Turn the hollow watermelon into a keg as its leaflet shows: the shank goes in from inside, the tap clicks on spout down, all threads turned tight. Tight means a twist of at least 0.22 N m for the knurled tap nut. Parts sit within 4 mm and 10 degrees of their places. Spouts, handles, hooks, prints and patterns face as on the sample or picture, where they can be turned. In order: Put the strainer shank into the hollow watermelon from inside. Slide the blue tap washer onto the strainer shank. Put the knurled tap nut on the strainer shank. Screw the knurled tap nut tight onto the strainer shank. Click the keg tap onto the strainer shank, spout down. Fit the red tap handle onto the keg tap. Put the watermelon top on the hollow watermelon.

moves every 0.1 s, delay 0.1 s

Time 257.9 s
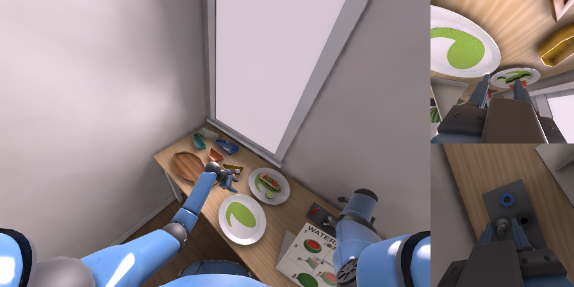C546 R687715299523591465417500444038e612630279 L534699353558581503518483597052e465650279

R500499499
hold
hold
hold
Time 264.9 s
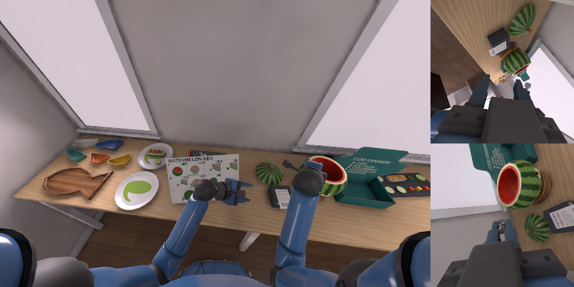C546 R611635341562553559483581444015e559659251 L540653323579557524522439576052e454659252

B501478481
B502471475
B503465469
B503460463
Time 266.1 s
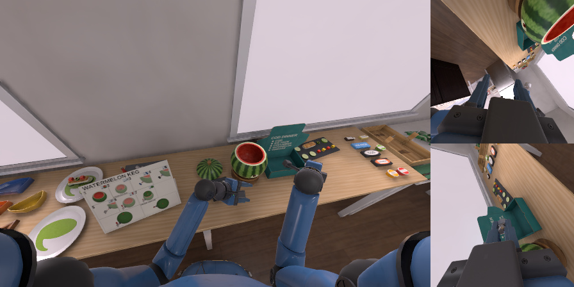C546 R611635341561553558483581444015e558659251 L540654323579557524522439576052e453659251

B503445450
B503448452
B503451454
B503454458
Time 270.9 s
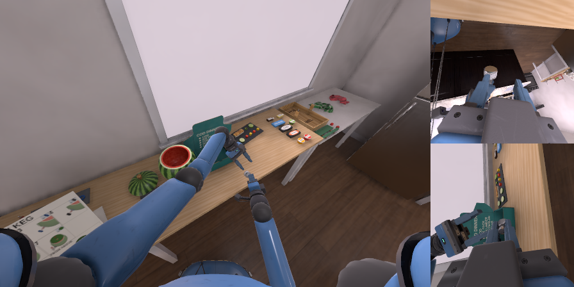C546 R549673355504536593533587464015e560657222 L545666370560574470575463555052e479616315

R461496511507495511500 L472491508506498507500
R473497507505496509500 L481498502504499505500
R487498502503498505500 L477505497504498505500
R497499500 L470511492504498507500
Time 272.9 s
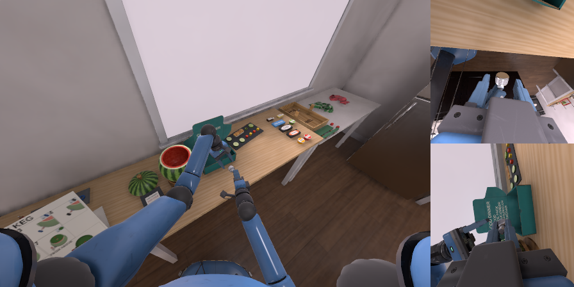C546 R531671360492525597518596477015e561658228 L520667371543589485578471555052e469632305

L509516496
L511519496501499499467
L510516497
L506511498
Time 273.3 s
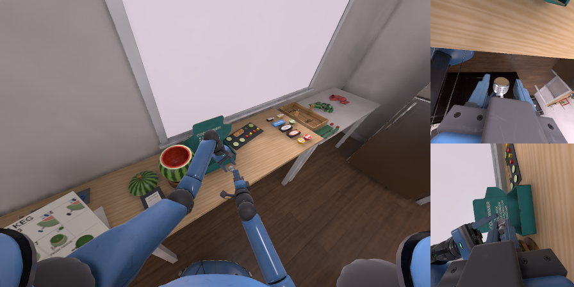C546 R531671360492525597518596477015e561658228 L524674369545588487577469555052e470633303

L503506499
L501502499
hold
hold
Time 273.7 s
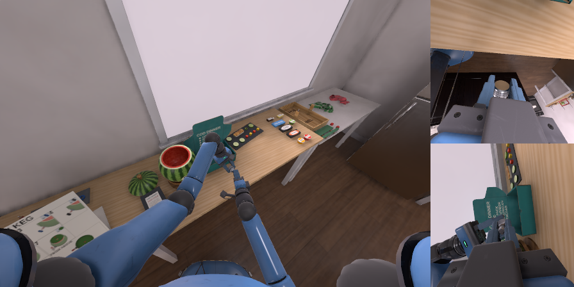C546 R531671360492525597518596477015e561658228 L526677369545588487577469555032e471634302

hold
hold
R500500500500500500520
hold
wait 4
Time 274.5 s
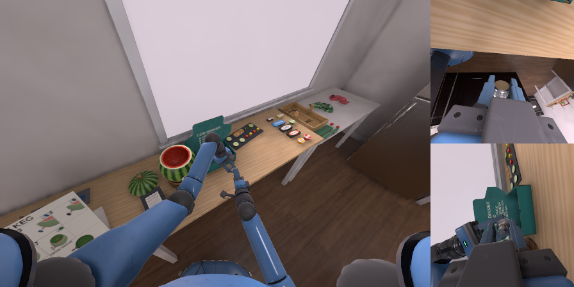C546 R531671360492525597518596477032e561658228 L526677369545588487577469555032e471634302

L495499502501500501500
L487497505503501502500
R501498495 L483496506503501503500
R504495486 L486497505502501503500
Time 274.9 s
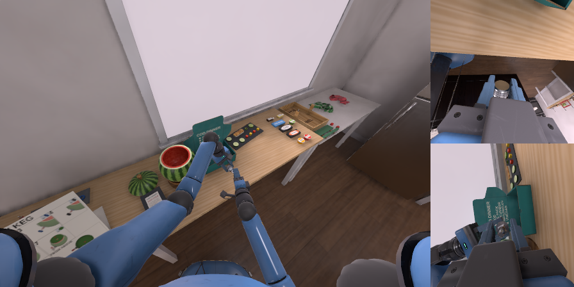C546 R531671360492525597518596477035e561658228 L522676370543590489578469554032e470634302

R504494477500499501500 L484495506503501504500
R502494469500497501500 L478493508505501505500
R490498475501493502500 L469491511506501506500
R470507492502488503500 L459488515508501508500
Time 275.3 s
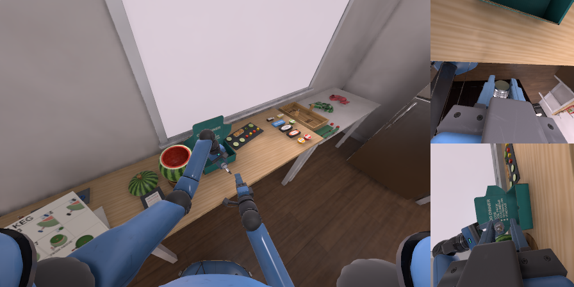C546 R531669349489525596518596477035e564656219 L513674374537593494581471551032e468635302

R456515505503485504497 L453486518510500510500
R451517510504484505500 L452486519510499510500
R452517509504485506500 L453486518509498509500
R456515506504488506500 L458487515508498509500
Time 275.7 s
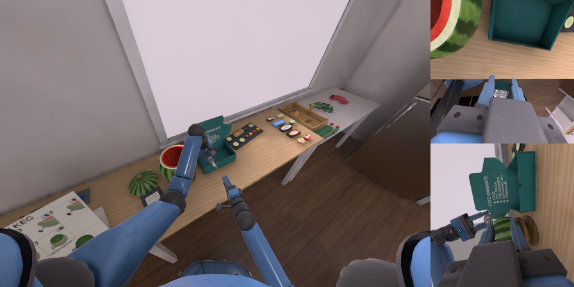C546 R513675351466518592515598486035e565657222 L493668381523597508585476547032e463636302

R458513505504490505500 L461488512508498509500
R455514505504490506500 L457488512508498510500
R452515505504491507500 L453488513508498511500
R453516506504494506500 L452491513507497511500
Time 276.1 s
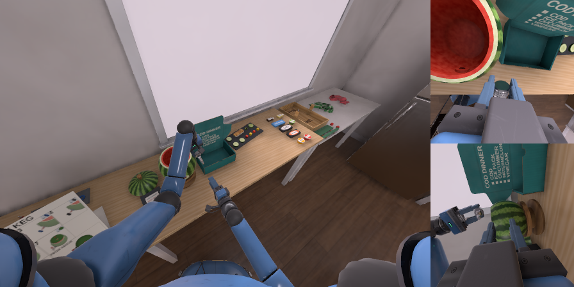C546 R494682354451508587507600495032e561659234 L473662388509597521586482547032e458637303

R455516506503497504497 L453495512505497511500
R456516506502499503500 L459497511504498510500
R456515506502500503500 L465498508503499509500
R464513505501501502500 L474500505502499507500
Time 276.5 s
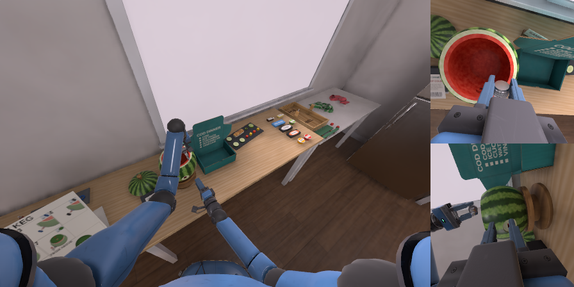C546 R474689357448501585501600500029e553659247 L454660393493596528587492549032e454637303

R475509503500502501500 L483500503501499505500
R486505502 L486501502500499504500
L484502503500499505500
L487502502501500504500
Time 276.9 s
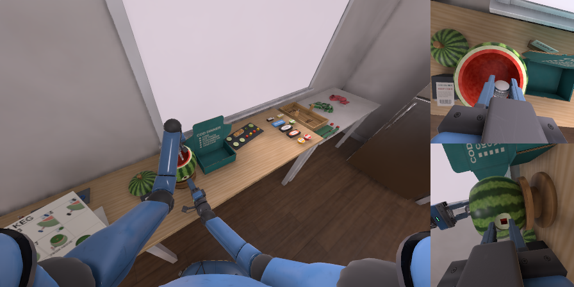C546 R464693359449499586499600501029e543657256 L446661394485595529586498551032e452636303

hold
R500500499
hold
hold
hold
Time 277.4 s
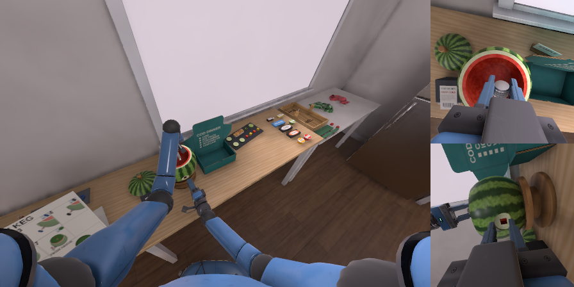C546 R464693359449499586499600500029e543657256 L443662395483594530586500550032e451637303

hold
L501499500
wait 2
R496499504 L499508499497500498500
R492499507 L498519497493500496500
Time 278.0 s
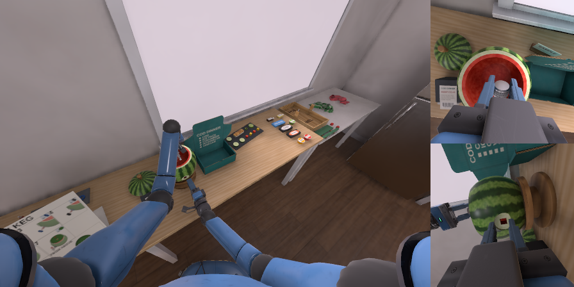C546 R464693359449500586499600500029e543657256 L443662395483594529586500550032e451637303

R490500509 L497531496489499494500
R489501510 L497540495487499492500
R489500510500499500500 L497543494487500492500
R491499507 L500544491487500492500
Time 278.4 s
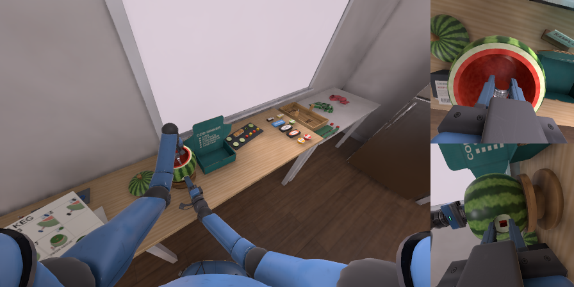C546 R459693363449499586499600500029e539656261 L442677393492599512586500551032e448634306

R496499503 L504541488488500492500
R499499501 L507535486491500493500
L508521486495500496500
L508509487
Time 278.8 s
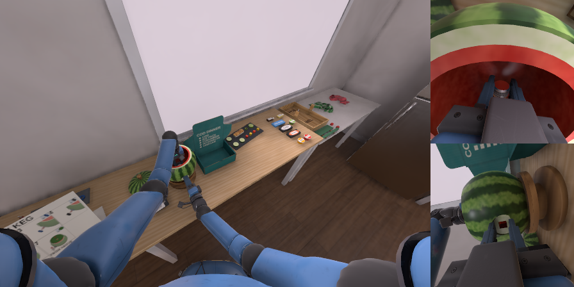C546 R458693364449499586499600500029e536655263 L444694388503600496586499551032e445629311

L508502487
L507500488
L507500489
L506500490
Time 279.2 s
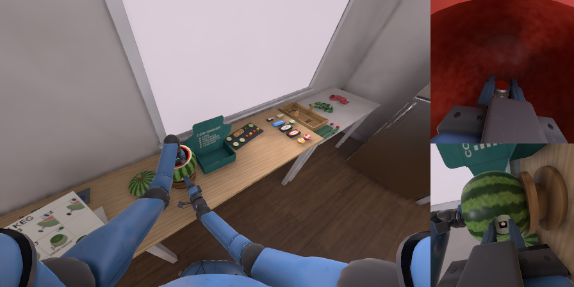C546 R458693364449499586499600500028e536655263 L447695383503600496586499551032e447635306

hold
L503500496
hold
hold
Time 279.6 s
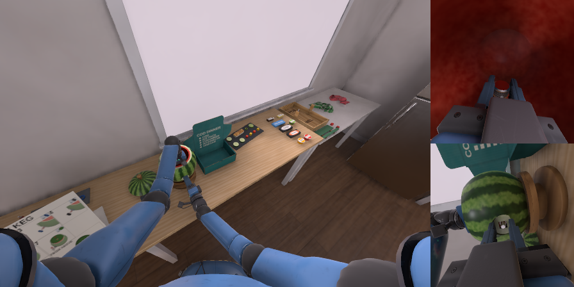C546 R458693364449499586499600500029e537655263 L448695381503600496586499551032e448637303

L501500499499500500511
hold
hold
hold
L501500499
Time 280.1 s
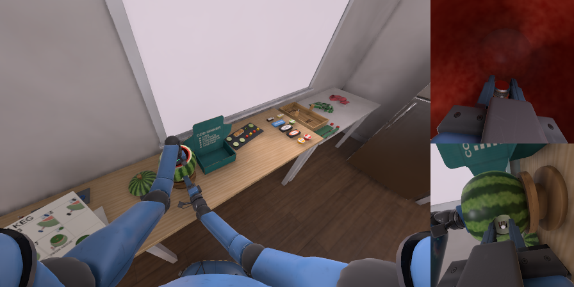C546 R458693364449499586499600500028e537655263 L448695381503600495586500551038e448637303

hold
L500499500
L498497504
L495494508
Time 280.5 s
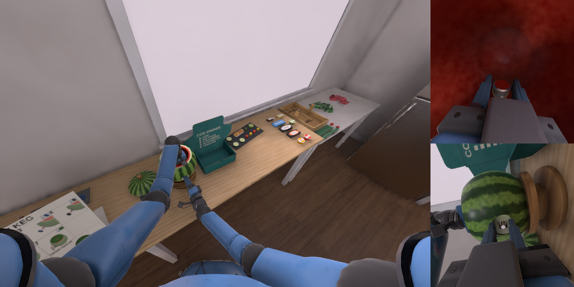C546 R458693364449499586499600500029e536655263 L448695380504600495586500551043e448637303

L494493510
L494493510
L496496506
hold
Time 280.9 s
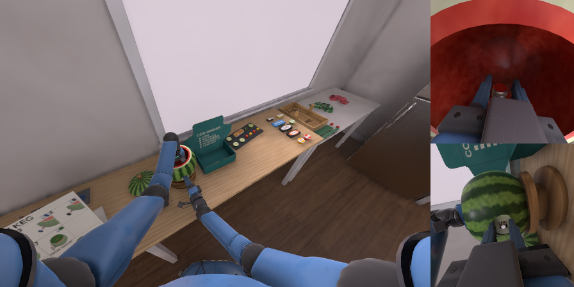C546 R458693364449499586499600500029e536655263 L446692385503600495586500551043e447633307

hold
L500499500500500500464
hold
hold
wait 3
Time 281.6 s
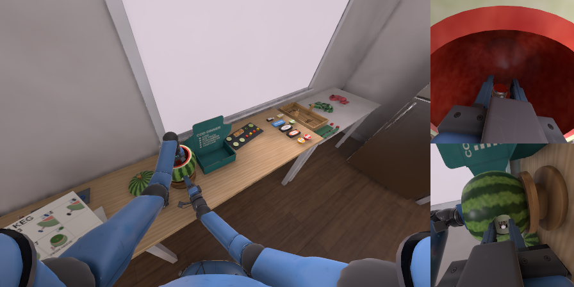C546 R458693364449499586499600500029e536655263 L446692385503600495586500551031e446632308

hold
hold
hold
L502500497
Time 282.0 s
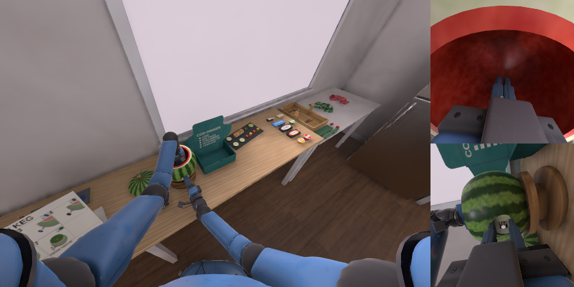C546 R458693364449499586499600500029e536655263 L446692385503600495586500551005e446632308

L505500493
L506500490
L507500487
R499500501 L507500487
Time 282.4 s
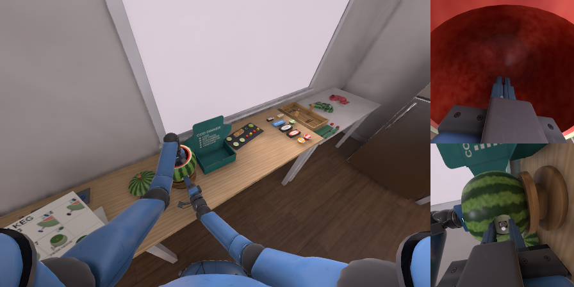C546 R458693364449499586499600501029e537655263 L447692382503600496586500551005e447635305

R498500502 L507501488
R498500504 L507501489
R497500506 L506501490
R496500507 L505501491
